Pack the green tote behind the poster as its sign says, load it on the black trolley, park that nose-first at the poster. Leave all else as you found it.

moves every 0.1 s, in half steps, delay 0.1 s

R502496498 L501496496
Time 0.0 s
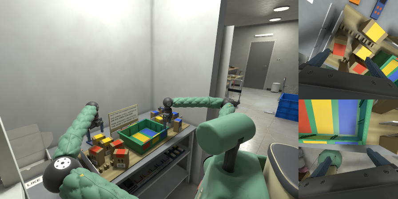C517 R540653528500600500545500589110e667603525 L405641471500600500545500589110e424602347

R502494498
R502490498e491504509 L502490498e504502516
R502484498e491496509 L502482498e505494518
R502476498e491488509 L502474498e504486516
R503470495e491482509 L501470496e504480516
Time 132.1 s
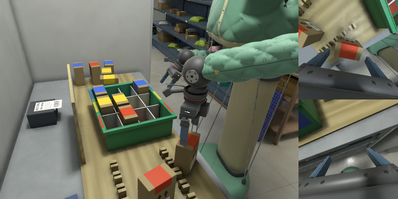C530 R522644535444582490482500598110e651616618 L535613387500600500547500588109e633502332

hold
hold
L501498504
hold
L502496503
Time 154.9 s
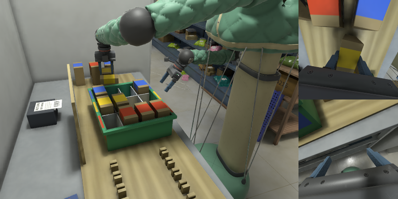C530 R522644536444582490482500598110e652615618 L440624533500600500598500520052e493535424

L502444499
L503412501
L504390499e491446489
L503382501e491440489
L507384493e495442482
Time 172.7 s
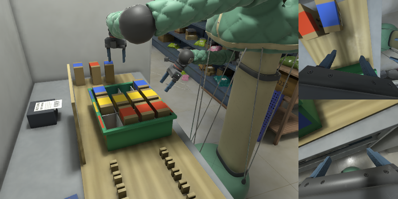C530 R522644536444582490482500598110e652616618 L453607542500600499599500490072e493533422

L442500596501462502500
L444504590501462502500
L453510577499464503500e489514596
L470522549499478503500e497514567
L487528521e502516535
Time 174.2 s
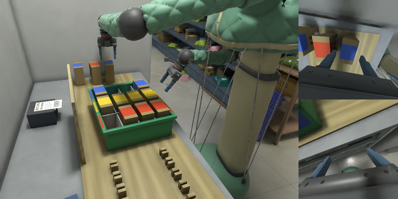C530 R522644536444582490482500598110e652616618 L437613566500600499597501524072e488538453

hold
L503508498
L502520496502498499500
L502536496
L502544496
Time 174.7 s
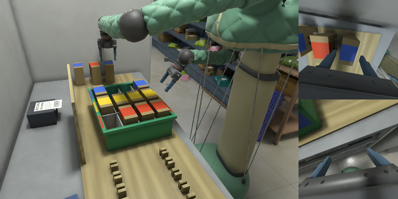C530 R522644536444582490482500598110e652616618 L437616566500600500597500525072e488540452

L502540496
L503528498
L502512499
L502502499
hold
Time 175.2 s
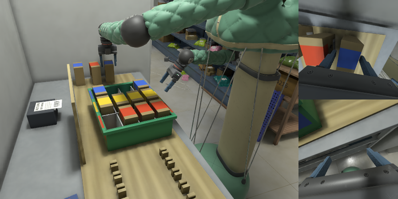C530 R522644536444582490482500598110e652616618 L437624566500600500597500525072e490545454

L503496498500500500472
hold
hold
hold
hold
hold
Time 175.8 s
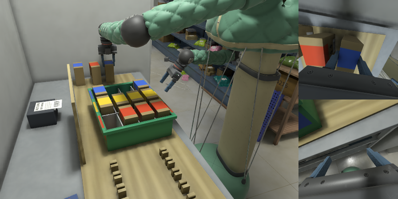C530 R522644536444582490482500598110e652616618 L437624566500600500597500525052e490545454

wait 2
L502494499
L502480499
L502458499e493478497
L502424499e487460494
L505398497e485450488
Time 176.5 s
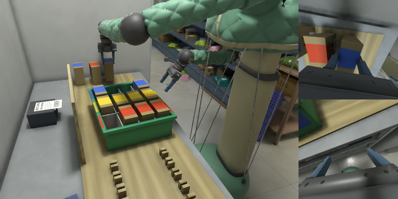C530 R522644536444582490482500598110e652616618 L437619566500600500597500525052e489543453

L509382489e487448480
L515386476e489448469
L523406448500498500500
L534428422500496500500
L544458403500494500500
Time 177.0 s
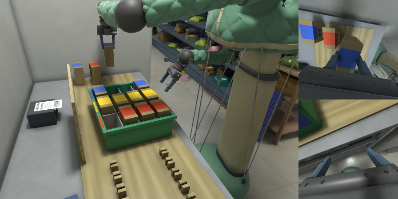C530 R522644536444582490482500598110e652615618 L440593559500600500597500526052e486529444

L549476393500494500500
L551492392500494500500e531500395
L551498392500494500500e537498394
L552498391499494498500e541496396
L551498389499494498500
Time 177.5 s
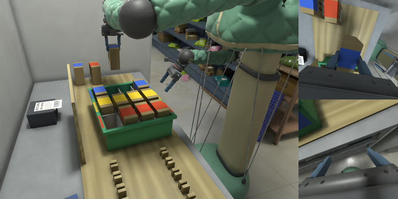C530 R522644536444582490482500598110e652616618 L453589532499600500595501531052e494527417

L551498389499494498500
L549498390500494500500
L551498392500494500500e562496401
L551498392500494500500e567492402
L550498395e569490409
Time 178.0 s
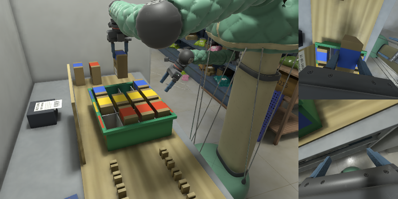C530 R522644535444582490482500598110e652615618 L467589501499600500593501536052e512526384

L546496402499496498500e569492416
L537498425499496498500e556494436
L524496450500496500500
L511498481
hold
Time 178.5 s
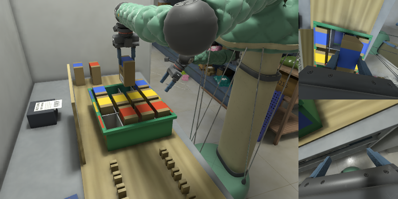C530 R523644535444582490482500598110e652615618 L475589484499600500592501539052e524524370

hold
hold
hold
hold
hold
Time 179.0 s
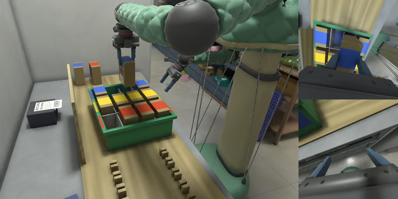C530 R522644535444582490482500598110e652615618 L474590484500600500592500539052e525524370

L503496505
hold
hold
hold
hold
L503512501499500498500
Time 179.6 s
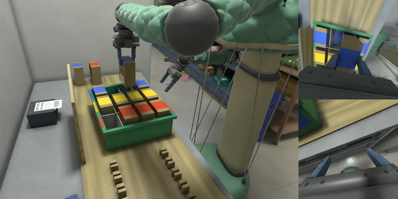C530 R522644535444582490482500598110e652615618 L475590484500600500592500539052e525524370

L503532501
L502558503497500499500
L502578503
L504590502e502542513
L501588502e504540509
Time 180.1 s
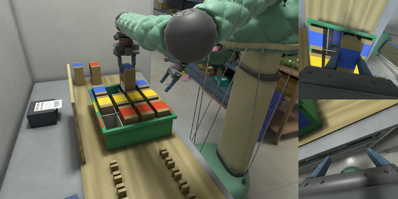C530 R522644535444582490482500598110e652615618 L475601484500600499592500539052e525530372

L503578501e505540511
L501564502e504532509
L504546502
L502528503
L501512502
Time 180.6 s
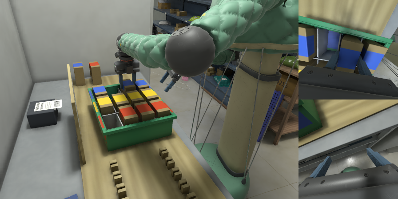C530 R522644535444582490482500598110e652615618 L475622484500600499592500539052e526540374

hold
hold
L503498501500500500510
L501498502500500500507
hold
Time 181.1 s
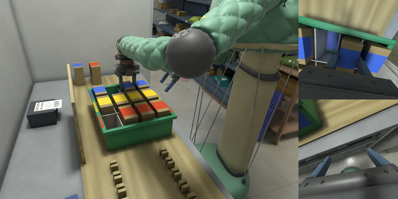C530 R522644535444582490482500598110e652615618 L475623484500600499592500539052e527540374

hold
L502490503
L502474503
L501450504
L496426508500498500500
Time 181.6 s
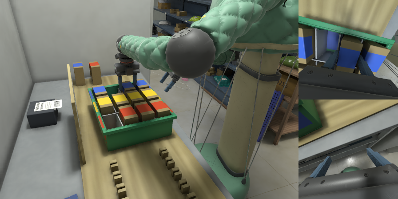C530 R522644535444582490482500598110e652615618 L475620484500600499592500539059e526538373

L478430522500490500500
L456456542498476501500
L440486557500466500540e448504559
L431496563500462500540e446510567
L430498561500462500540
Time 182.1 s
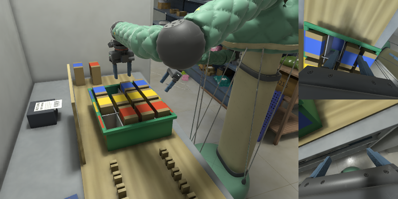C530 R522644535444582490482500598110e652616618 L465609493500600499584500555075e516536383

L432496564500460500524
L432496564499460503500
L431498563499462503500
L433498562501464502500
L431498563501462502500e459510580
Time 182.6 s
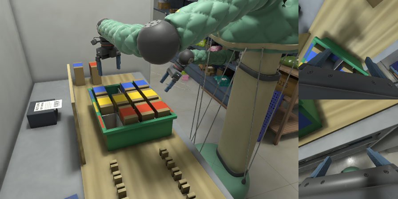C530 R522644535444582490482500598110e652615618 L448609507500600499563500578109e507540397

L432496560499462503500
L428496562499462503500
L433498562500464500500
L433498562501462502500
L432496560501462502500
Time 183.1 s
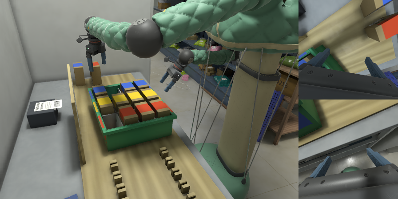C530 R522644536444582490482500598110e652615618 L430609523501600499533500594109e498542418

L432496557499462503500e472498591
L433496559499464503500e472494598
L432496560499462503500e477494602
L432496560501462502500e479498610
L432496557501462502500e483494612
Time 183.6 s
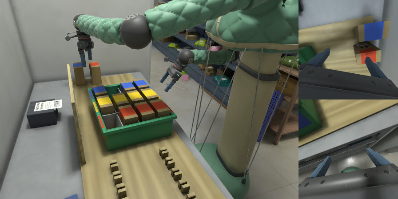C530 R522644536444582490482500598110e652615618 L411609538501600499499501600109e490542442

L434498556501464502500e487490614
L437500554501464502500e490488622
L453506541499472503500
L472514523499484503500
L490518507
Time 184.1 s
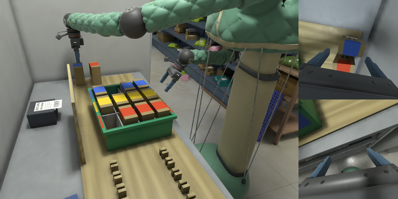C530 R522644536444582490482500598110e652615618 L394610553501600500468501595109e487539468

L499510498
hold
hold
hold
hold
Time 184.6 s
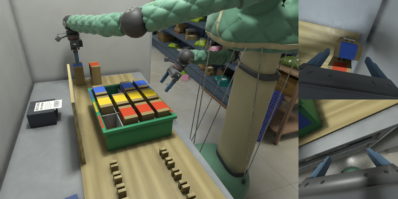C530 R522644536444582490482500598110e652615618 L393613554500600500466500594109e488540472

hold
L502494496
hold
hold
hold
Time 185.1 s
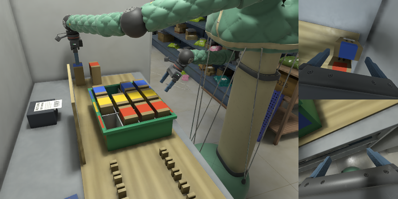C530 R522644536444582490482500598110e652615618 L393613554500600500466501594109e488540472

L505506497
L504516495
L503528493
L502534496
L503532498
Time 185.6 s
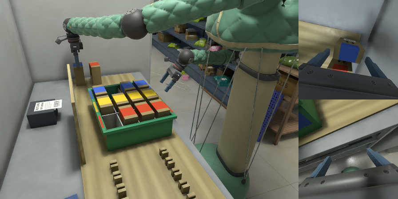C530 R522644536444582490482500598110e652615618 L393617553500600500466501594109e488542472

L503522498
L503510498
hold
hold
L503496498501500502477
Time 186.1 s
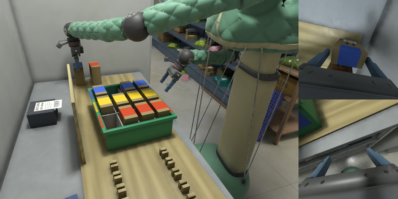C530 R522644536444582490482500598110e652615618 L393622553500600500466500594109e489545474

hold
L503496498500500500500
hold
hold
hold
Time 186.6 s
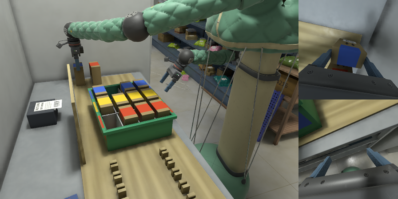C530 R522644536444582490482500598110e652615618 L393622553500600500466500594094e489545474

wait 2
L503492498500500500504
L503480498
L502460499
L503430501e488466496
L504404499e483454489
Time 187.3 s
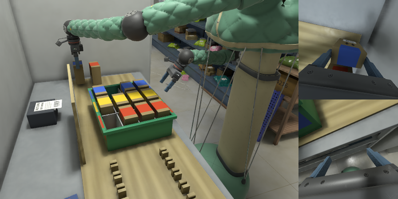C530 R522644536444582490482500598110e652615618 L393618553500600500466500594094e489544472

L505388497e484452484
L512386492e485456481
L532400483e491470458
L555416468e497484430
L578450455500498500500e507504409
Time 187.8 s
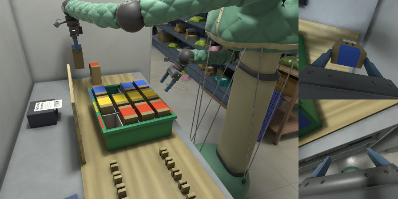C530 R522644536444582490482500598110e652615618 L397592551500600500466500594094e485533462

L592476446e514514402
L596492438e522522399
L593496433501498497500e527526403
L588500427e532522400
L584500420e534518400
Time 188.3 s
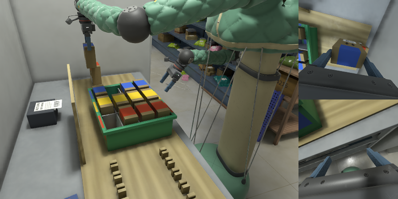C530 R522644536444582490482500598110e652615618 L421587535500600500465500594094e491537430

L580498415500498500500e539516400
L578498415e541514406
L577498413e545512405
L574498412501498497500e549510407
L572498409e553508407
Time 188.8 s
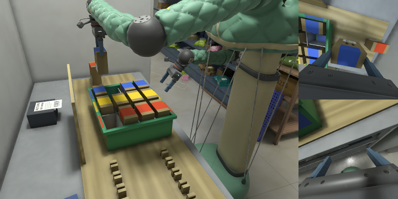C530 R522644536444582490482500598110e652615618 L439587516499600500464500593094e500539409

L566498408500498500500e556504410
L560498402500498500500e562500406
L552498401e562496413
L544498401499498498500e563492417
L538498405e561492426
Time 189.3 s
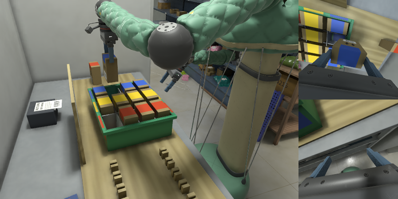C530 R522644535444582490482500598110e652615618 L454587491500600500462500593094e516539385

L528498426500498500500e550494442
L518498455500498500500e531498467
L508496480e513498487
Le500498500
hold
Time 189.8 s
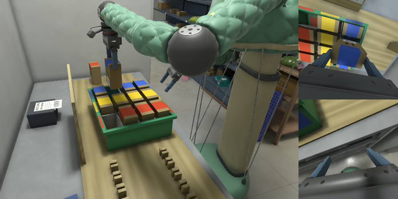C530 R522644535444582490482500598110e652615618 L459587477500600500461500592094e527537372

L502496503
hold
hold
L502496503
hold
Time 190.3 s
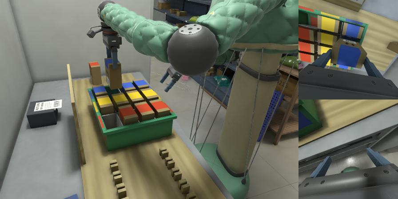C530 R522644535444582490482500598110e652615618 L459587477500600500461500592094e527537372

hold
hold
L501512504
L501532504
L502560503
L502576503
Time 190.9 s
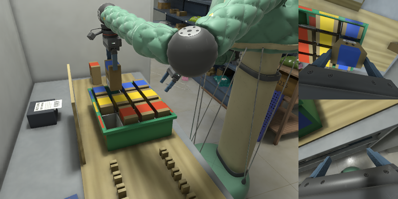C530 R522644535444582490482500598110e652615618 L459591478500600500461500592094e527539373

L502588503e508538512
L501586502e506534513
L504580502e506532513
L503566501
L503546501
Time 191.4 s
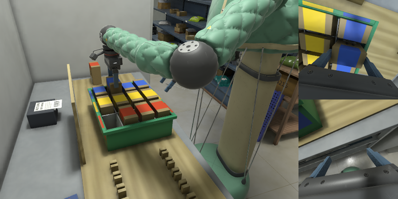C530 R522644535444582490482500598110e652615618 L459613478500600500461500592094e530548375

L501528502
L502512503
hold
hold
hold
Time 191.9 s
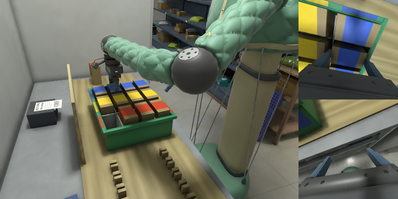C530 R522644535444582490482500598110e652615618 L459621478500600500461500592094e531552376

hold
hold
L499494503
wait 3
L501496502500500500510
L501496502500500500507
hold
hold
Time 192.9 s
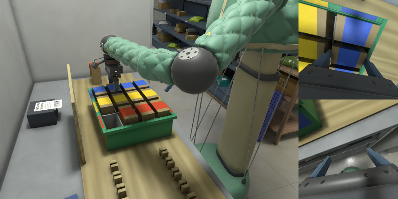C530 R522644535444582490482500598110e652615618 L458621478500600500461500592099e531552376

L504490502
L502474503
L496452512
L488438529
L474446555e450482540
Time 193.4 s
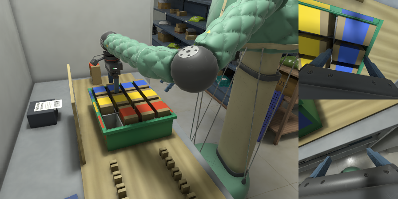C530 R522644535444582490482500598110e652615618 L458616479500600500461500592101e530550376

L460468584
L451490603499500498508
L448498606
L447496605
L449496604499500503500e439502600
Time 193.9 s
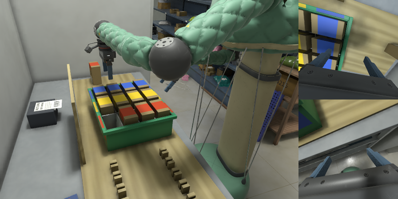C530 R522644535444582490482500598110e652615618 L446609502501600500461501592109e511550398

L451498603e443500603
L450496605e447500608
L450498605e452502611
L449496604e456498614
L449498601e460494613
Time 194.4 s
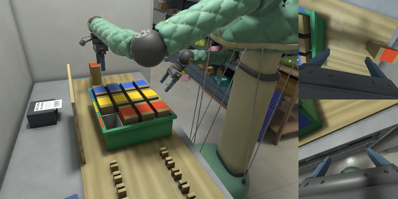C530 R522644536444582490482500598110e652615618 L434609526500600499461501592109e500550419

L449498604e464492620
L449498601e472492617
L451498600e476490622
L463506578e484494602
L477516549
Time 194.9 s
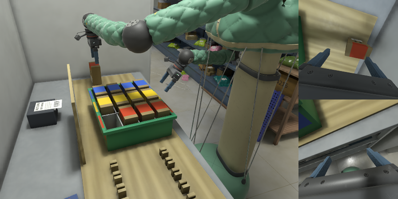C530 R522644536444582490482500598110e652615618 L420609552501600499461501592109e491547449

L491520516
L498510501
hold
hold
hold
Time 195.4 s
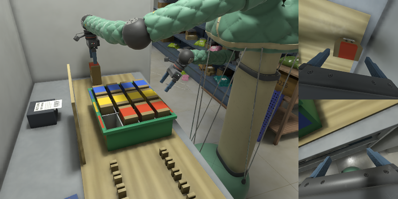C530 R522644536444582490482500598110e652615618 L416613558500600499461501592109e491548457

hold
hold
L504496495
hold
hold
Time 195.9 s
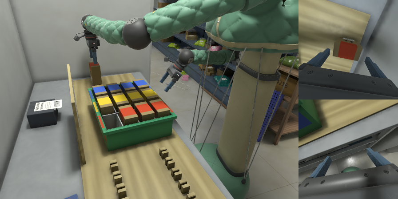C530 R522644536444582490482500598110e652615618 L416613559500600499461501592109e491548457

hold
hold
L503506498
L503516498
L503530498
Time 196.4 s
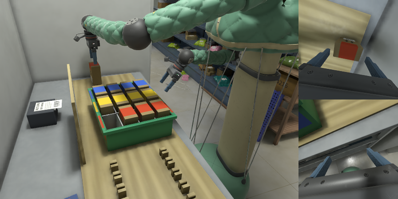C530 R522644536444582490482500598110e652615618 L416614558500600499461500592109e491548457

L503534498
L505532497
L502520496
L502510496
hold
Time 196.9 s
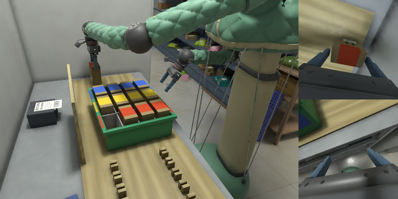C530 R522644536444582490482500598110e652615618 L417622558500600499461501592109e493552458

hold
L502496499500498500478
hold
hold
hold
hold
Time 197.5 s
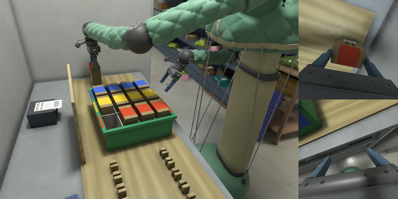C530 R522644536444582490482500598110e652615618 L416622558500600499460501592094e493553458

hold
L503488498
L503474498
L503446501e489474498
L503414501e484460494
L503388498e482452491
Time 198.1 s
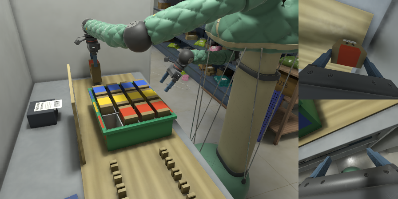C530 R522644536444582490482500598110e652616618 L417613558500600499460501592094e491548456

L504382495e483452489
L508388480e486454476
L516398458e492462455
L522418432e501472430
L531444410e512488410
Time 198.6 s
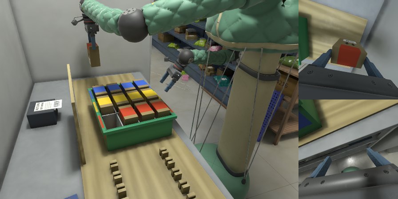C530 R522644536444582490482500598110e652615618 L419589552500600499460500592094e488539449

L535470397e521500402
L539488392e527506400
L539496392e533508399
L537498394e537506401
L538498391e542506400
